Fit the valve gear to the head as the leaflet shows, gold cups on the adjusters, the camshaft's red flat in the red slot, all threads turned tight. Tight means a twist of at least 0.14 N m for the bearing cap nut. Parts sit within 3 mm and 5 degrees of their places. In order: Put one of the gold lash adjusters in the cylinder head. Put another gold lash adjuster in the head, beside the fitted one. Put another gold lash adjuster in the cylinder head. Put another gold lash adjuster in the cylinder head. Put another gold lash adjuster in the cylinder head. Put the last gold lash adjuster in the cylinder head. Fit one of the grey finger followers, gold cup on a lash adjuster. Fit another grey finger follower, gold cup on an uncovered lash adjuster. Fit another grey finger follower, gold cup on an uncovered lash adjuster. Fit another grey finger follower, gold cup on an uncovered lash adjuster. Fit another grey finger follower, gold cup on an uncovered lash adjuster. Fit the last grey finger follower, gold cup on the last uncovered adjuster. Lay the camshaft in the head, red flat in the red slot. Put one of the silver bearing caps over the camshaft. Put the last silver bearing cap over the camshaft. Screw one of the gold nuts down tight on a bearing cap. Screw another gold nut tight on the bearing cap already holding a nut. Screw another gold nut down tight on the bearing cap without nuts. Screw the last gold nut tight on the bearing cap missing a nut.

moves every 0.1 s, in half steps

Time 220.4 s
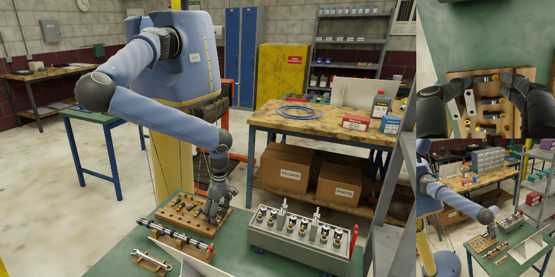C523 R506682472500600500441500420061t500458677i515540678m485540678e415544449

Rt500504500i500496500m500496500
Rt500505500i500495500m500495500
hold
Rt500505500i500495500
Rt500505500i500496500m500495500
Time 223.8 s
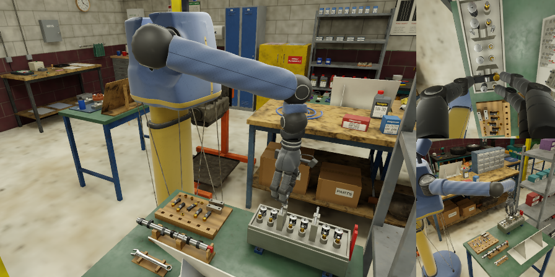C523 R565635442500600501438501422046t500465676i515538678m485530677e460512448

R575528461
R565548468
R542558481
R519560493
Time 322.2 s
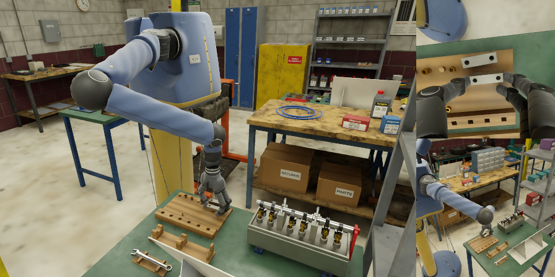C523 R500681484500600501580501439058t500459676i515543678m485534677e413542449

R501486502
R503470501498498501500
R510448498500494500500e497472497
R520430491500490500500
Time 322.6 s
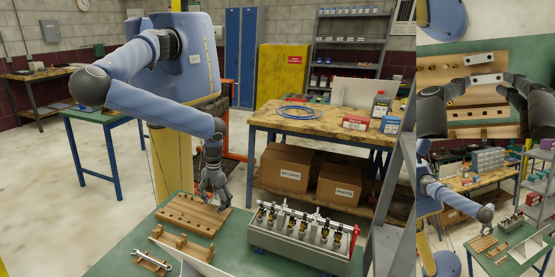C523 R501673483500600501581500442057t500459677i515543678m485534677e412539448

R536424479501482502500
R556426468501472502500t500506499i500490499
R569430459500466500500
R572430456500464500500e547462492
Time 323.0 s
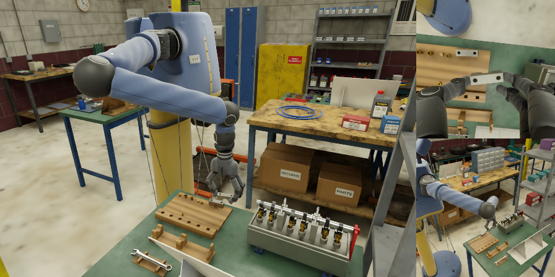C523 R514658475500600501592500460058t500459677i515543678m485534677e417532447

R571430454499462503500
R573430453498462501500
R574436455500462500500
R578438453500460500500e560466497
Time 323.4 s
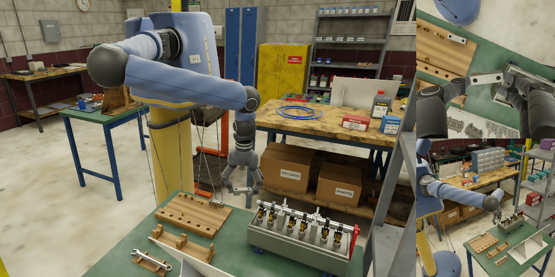C523 R530644464499600502599501489058t500459677i515543678m485534677e429524446

R580446450498458501500e569460497
R584452448498456501500e575448501
R586462447498456501500e581452504
R586468447498456501500e580468507
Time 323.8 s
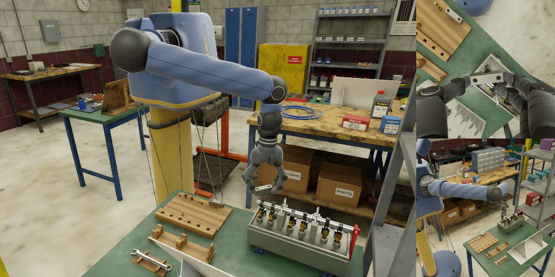C523 R548636452499600501598501522058t500459677i515543678m485534677e446514446

R587470445499454498500e584480510
R587474445499454498500e583482512
R587474445497454499500e592482517
R588474446497454499500
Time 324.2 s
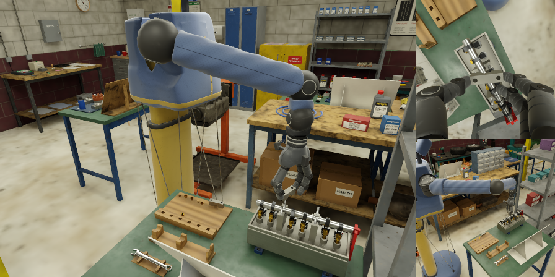C523 R568631440499600501584500554058t500459677i515543678m485534677e465508449

R586476447497456499500
R579480451497460499500
R565482459497466499500
R549490468497474499500e566502523
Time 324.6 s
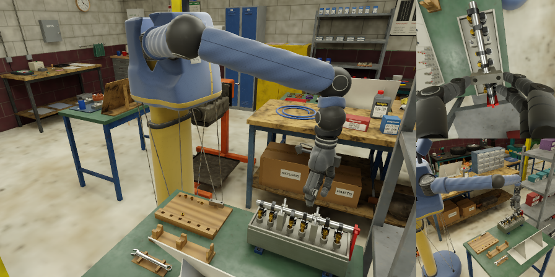C523 R584627429499600501565500576058t500459677i515543678m485534677e483506455

R531512481497484499500e548508518
R516530492497492499500e534522511
R504534498
R501528502
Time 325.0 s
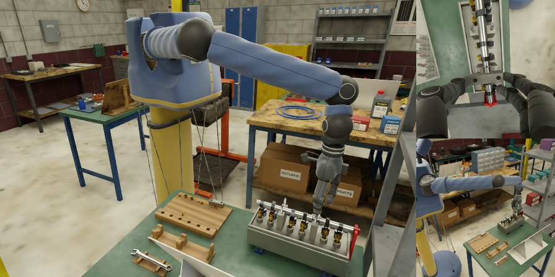C523 R587634427499600501561500579058t500459677i515543678m485534677e490509457

R500514504
hold
hold
R497496503
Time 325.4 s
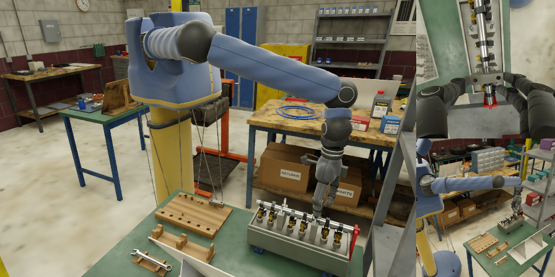C523 R587635427499600500561500579058t500459677i515543678m485534677e490510457

hold
R499496503500498500500
hold
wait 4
R498496505
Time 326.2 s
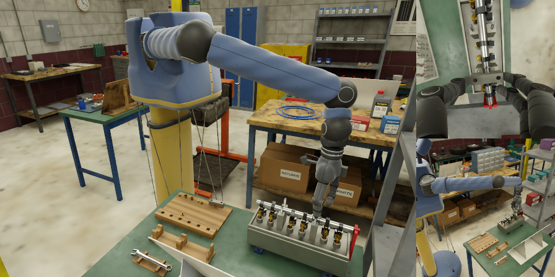C523 R587635427499600500560500580058t500459677i515543678m485534677e490510457

hold
hold
hold
R500500504500502500500
R500506504500504500500
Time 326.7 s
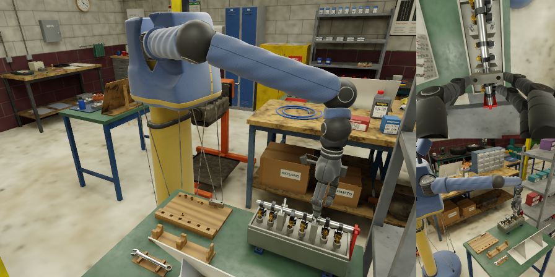C523 R587635427499600500561500579058t500459677i515543678m485534677e489510457

R500510504
R500512504
R499516503
R499522503
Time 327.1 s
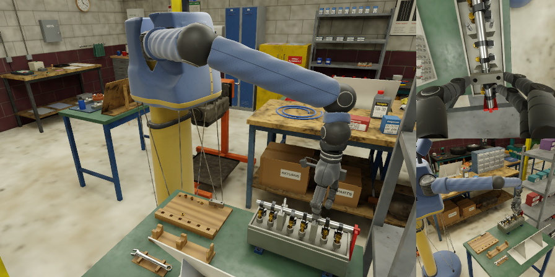C523 R587639427499600501562500579058t500459677i515543678m485534677e490512457

R499524503
R502522504
R500518504
R500512504
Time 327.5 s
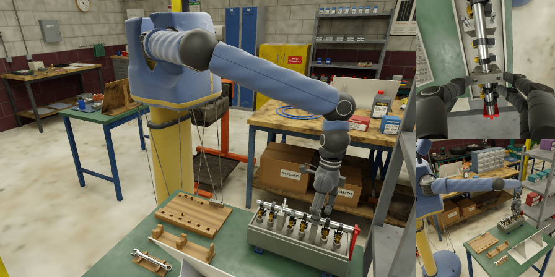C523 R587644427499600501562500579058t500459677i515543678m485534677e491516457

R499504503
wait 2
Rt500503500i500495500
Rt500500501i500499500
Rt500498500i500502500m500502500
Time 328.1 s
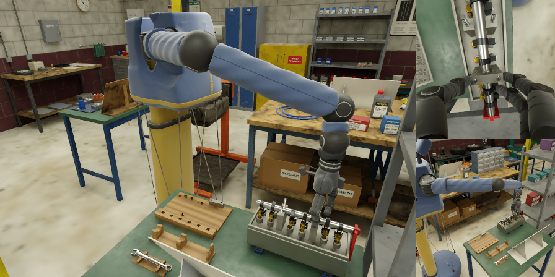C523 R587645427499600501562500579058t500458677i515544678m485534677e491517457

Rt500497500i500503500m500503500
Rt500496499i500504500m500505500
Rt500495500i500505500m500510501
Ri500503500m500510501
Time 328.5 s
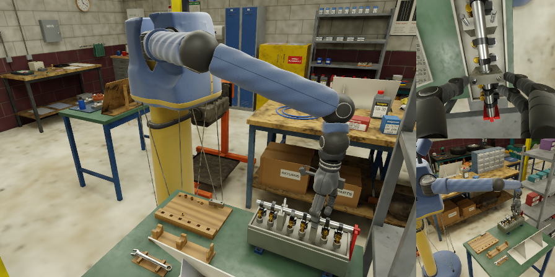C523 R587645427499600501562500579067t500454677i515547678m485539677e491517457

Rt500498500i500499500
Rm500504500
hold
hold
hold
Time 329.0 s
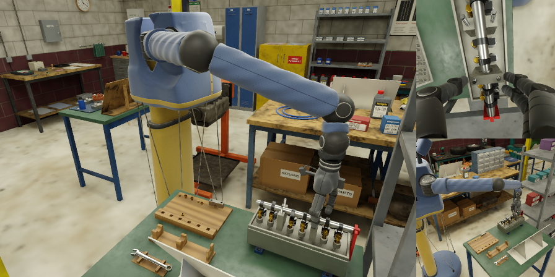C523 R587645427499600501562500579072t500452677i515547678m485546678e491517457

R498484505
R496466506500502500500
R488448512500506500500
R477444522501510502500e480472494
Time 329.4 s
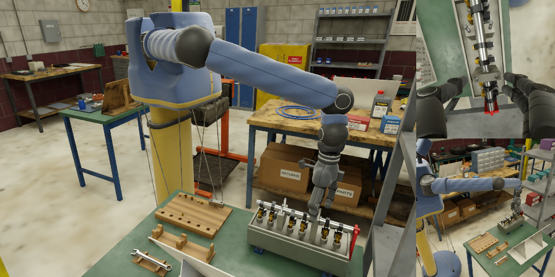C523 R586638429499600500564500577072t500452677i515547678m485546678e488513456

R460458534501518502500e461480487
R445482547500528500500e442496480
R427502562500538500500e425514475
R415510570501542502500e418518476
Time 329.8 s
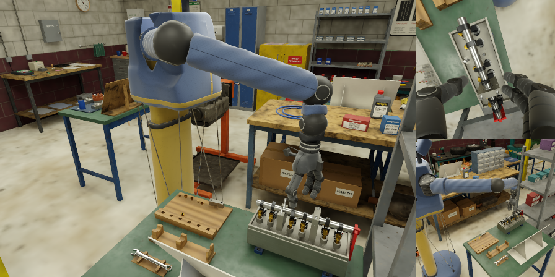C523 R572635439499600500580501560072t500452677i515547678m485546678e474510451

R411516574503544501500e417524479
R411518574502544499500e415524482
R413524573500544500500e418528485
R413530573501544502500e429530489
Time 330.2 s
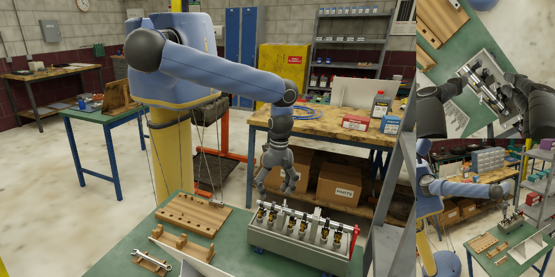C523 R553640454500600499595501530072t500452677i515547678m485546678e455514447

R414534572503544501500e430530492
R416540572503544501500e433532493
R415542570503542501500
R419540568503542501500
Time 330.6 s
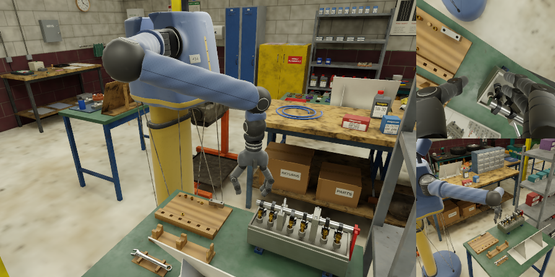C523 R534649469499600500600501498072t500452677i515547678m485546678e440520446

R415546570501542502500
R417542569500542500500e439530502
R418544571500542500500e442528503
R419542568502540499500e443530506
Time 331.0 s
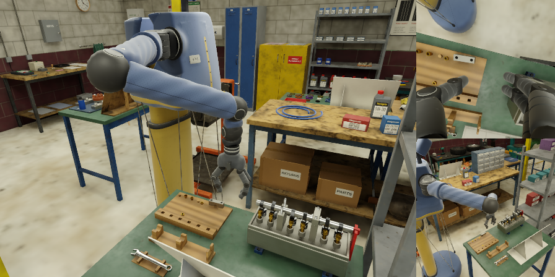C523 R516659483500600500594501466072t500452677i515547678m485546678e428527446

R426538563502538499500
R435536554500532500500
R454538539501522502500
R474544525501514502500
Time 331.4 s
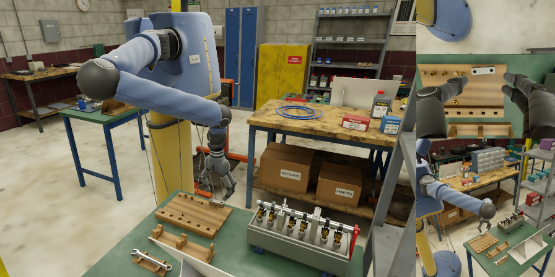C523 R504668493499600501585501447072t500452677i515547678m485546678e420534447

R488540512
R495530504
R499516503
hold
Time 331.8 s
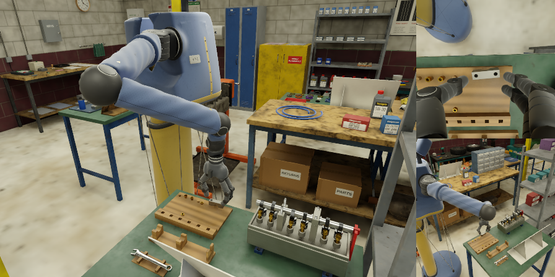C523 R503674493499600501584501446072t500452677i515547678m485546678e420538447

hold
hold
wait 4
R501498502
hold
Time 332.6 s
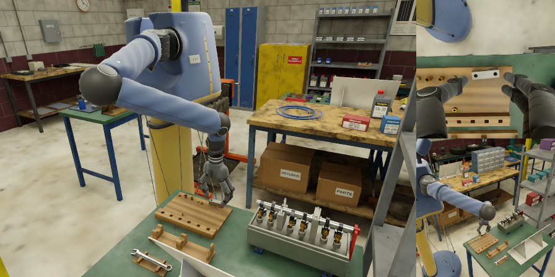C523 R503674493499600501584501446072t500452677i515547678m485546678e420538447

hold
hold
R499504503
R497512503500502500500e498504501
R497520503e497504499
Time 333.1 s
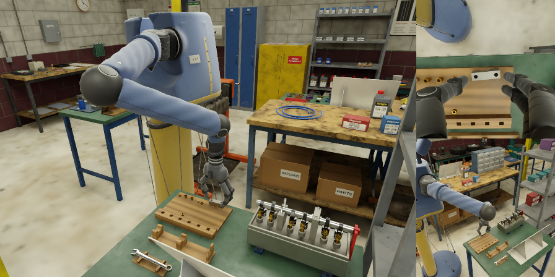C523 R503676493499600501584501445072t500452677i515547678m485546678e421538447

R499524503
R501522502
R499516503
R499506503
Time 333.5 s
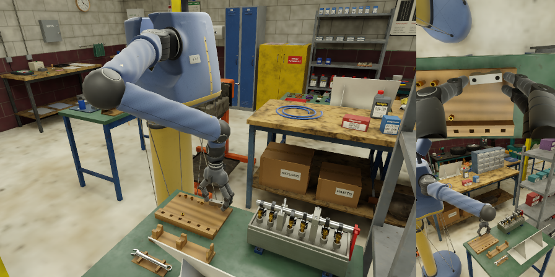C523 R503681493499600501584501445072t500452677i515547678m485546678e422541447

hold
hold
Rt500505500i500495500m500495500
hold
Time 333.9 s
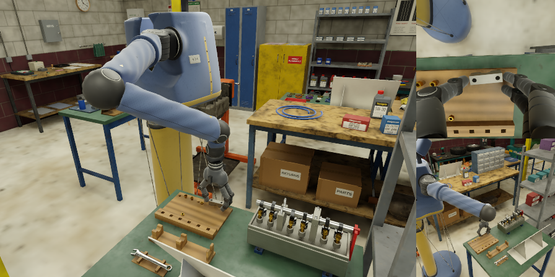C523 R503681493499600501584501445069t500454677i515545678m485545678e422541447

Rt500505500i500495500m500495500
Rt500505500i500495500m500495500
Rt500502500i500498500m500499500
Rt500505499i500496499m500497499
Rt500507499i500493499m500496499
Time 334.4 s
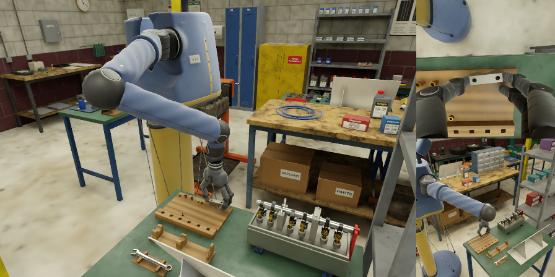C523 R503681493499600501584501445062t500457677i515543678m485540678e422541447

hold
Rt500508499i500491499m500496500
Rt500508499i500490499m500496500
hold
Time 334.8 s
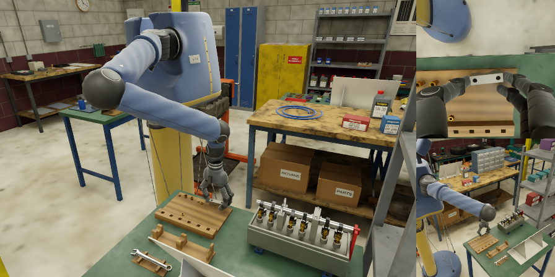C523 R503681493499600501584501445058t500459677i515543678m485535677e422541447

Rt500508499
hold
R502492504
R501480502t500506499i500491499m500501500
R504460498500496500500
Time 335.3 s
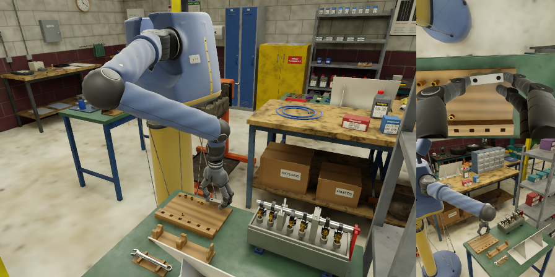C523 R503679493499600501584501445057t500459677i515544679m485534677e421540447

R512438492500490500500t500505499i500491499
R526430479500482500500m500501500e498462496
R541434466500470500500e511460495
R557440452500460500500t500506499i500490498e527466496
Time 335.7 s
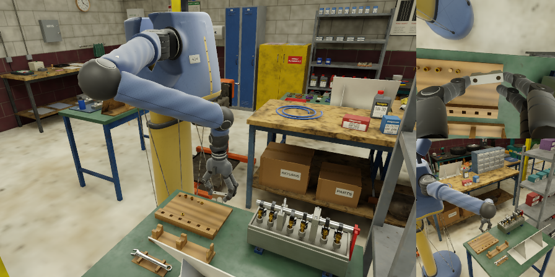C523 R508666488500600501591500458058t500459677i515544679m485535677e421533446

R566442443498454501500t500507499i500489498m500499500e535466495
R571440439498450501500e540464495
R571440439500450500500t500508499e540466497
R571438439500450500500e540464497
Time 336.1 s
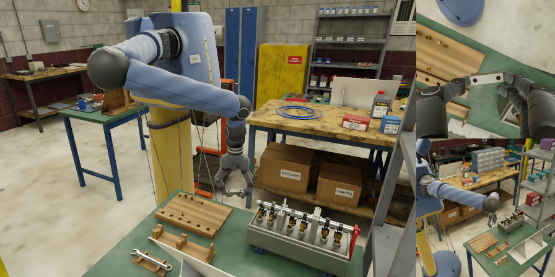C523 R523654475500600501600500493058t500459677i515543678m485534677e430525446

R567438440498450501500t500507499i500490499e546466499
R569440440498450501500e546466499
R571440439498450501500t500506499i500491499e548464500
R571442439498448501500t500505499m500501500e556464503
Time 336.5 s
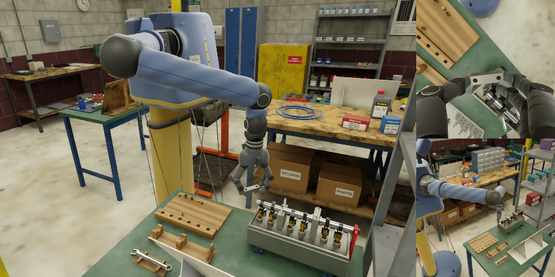C523 R539642461499600501595500531058t500459677i515544679m485534677e440516446

R573446438498448501500e562470505
R573450438500448500500e562472506
R567454440500450500500i500490498e563474508
R560460448497456499500t500507499i500489498m500499500e557476509
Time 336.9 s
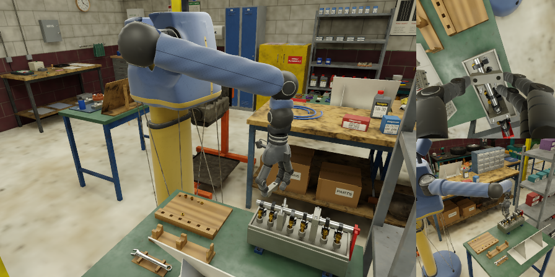C523 R554631447499600502576500565058t500459677i515544679m485535677e453509447

R548470460497464499500e548482509
R531488472497476499500
R519510484497486499500i500490499
R508526494i500491499
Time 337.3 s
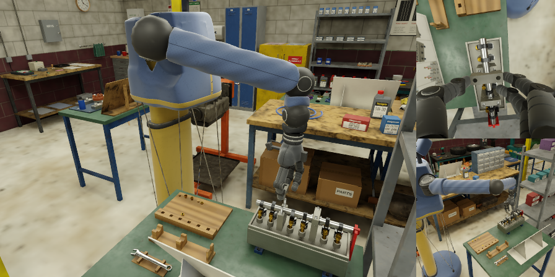C523 R562630440499600501562500579058t500459677i515543678m485534677e461507449

R504530498
R501520502t500506499
R498508505500498500500m500501500
hold
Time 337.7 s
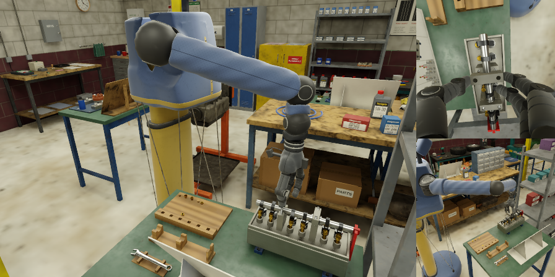C523 R563635440499600500561500579058t500459677i515544679m485534677e463510449

Ri500491499
hold
R501496502i500490498
Ri500489498
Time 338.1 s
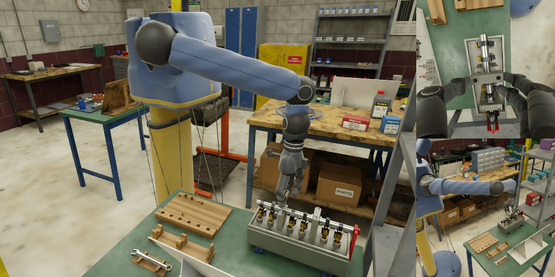C523 R563635440499600500561500580058t500459677i515543679m485535677e463510449

Rm500499500
Rt500507499
hold
Ri500491499
R498496505
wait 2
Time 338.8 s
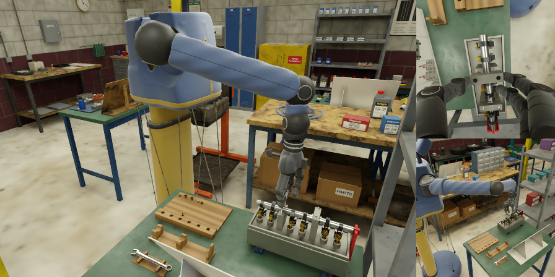C523 R563635440499600500561500580058t500459677i515544679m485534677e462510449

Rt500505499m500501500
Ri500491499
hold
R500500504500502500500i500490498
R502506504500504500500t500507499i500489498
R502510504m500499500
R499510503t500508499
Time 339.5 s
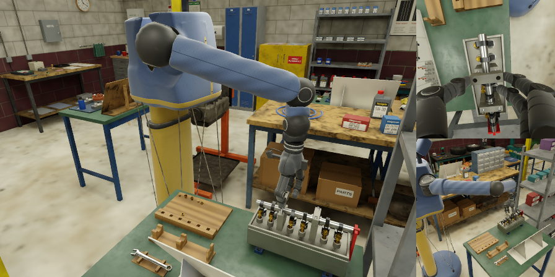C523 R563636440499600501562500578058t500459677i515543678m485535677e463511449

R499516503
R499522503i500490499
R499524503
R500522504t500506499i500491499e517512503
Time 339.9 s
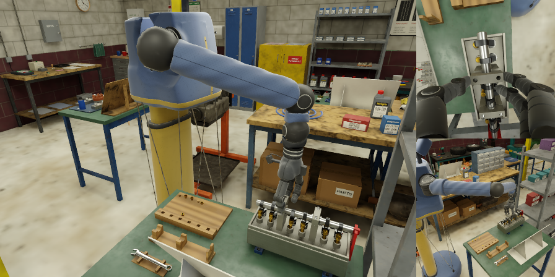C523 R563642440499600501562500578057t500459677i515544679m485534677e464514449

R502518504t500505499m500501500e517510503
R502512504i500491499
Rt500504499
Rt500505499
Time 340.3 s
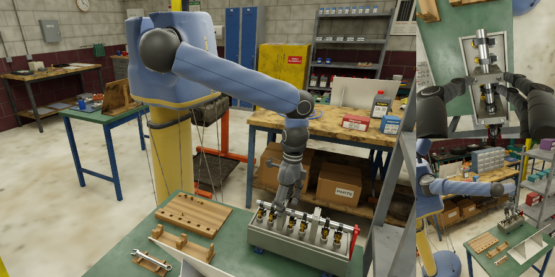C523 R563645440499600501562500578058t500459677i515544679m485535677e465515449

R499498503t500506499i500490499
Rt500507499i500489498m500499500
Rt500506499i500491499
Rt500502500i500497500
Rt500499500i500501500m500501500
Rt500497500i500502500m500503500
Rt500496500i500503500m500505500
Rt500495500i500504500m500506500
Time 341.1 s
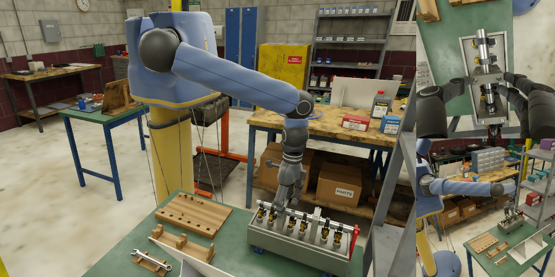C523 R563645440499600501562500578062t500456677i515546679m485536677e465515449

Rt500495500i500505500m500510500
Rt500497500i500502500
Ri500499500m500506501
hold
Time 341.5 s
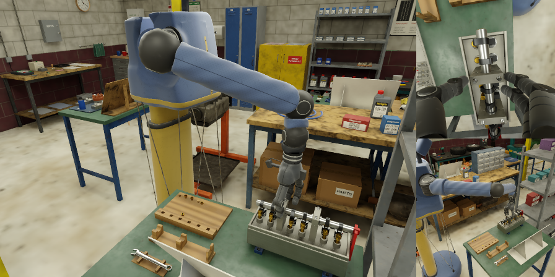C523 R563645440499600501562500578073t500452677i515549679m485545678e465515449

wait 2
Rt500497501i500501500m500502501
Rt500487503i500512502m500513502
Rt500474504i500525503m500526503
Rt500463500i500537500m500538500
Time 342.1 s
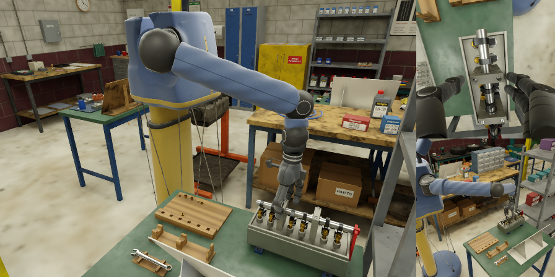C523 R563645440499600501562500578096t500440680i515558681m485558681e465515449

Rt500471498i500528498m500528498
Rt500481497i500519497m500519497
Rt500492498i500509498m500509498
Rt500495499
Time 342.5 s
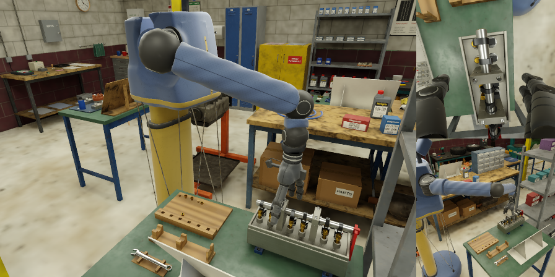C523 R563645440499600501562500578153t500410678i515589679m485589679e465515449

Rt500498499
R499490503t500508499i500492500m500492500
R499478503t500512500i500488500m500488500
R500462504
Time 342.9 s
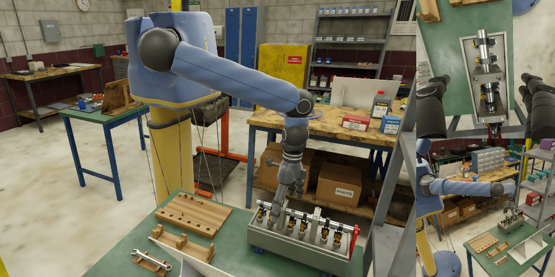C523 R563643440499600501562500578145t500415677i515583679m485583679e464514449

R498448505t500509499i500490499m500491499
R492442506500498500500t500507499i500490499m500490499
R484444509501494502500t500507499i500489499m500489499
R474456514501488502500t500506500i500489500m500489500
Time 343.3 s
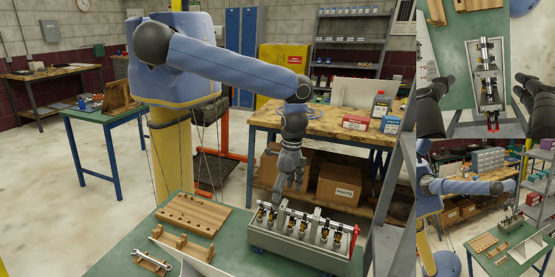C523 R561632440499600501560500580123t500425677i515570678m485570678e460509448

R460474523500480500500t500507500i500488500m500488500e463480497
R448494526500476500500t500507500i500487500m500487500e456488496
R445506528500474500500t500508500i500488500m500488500e451504494
R443516529500474500500t500508500i500488500m500488500e451512494
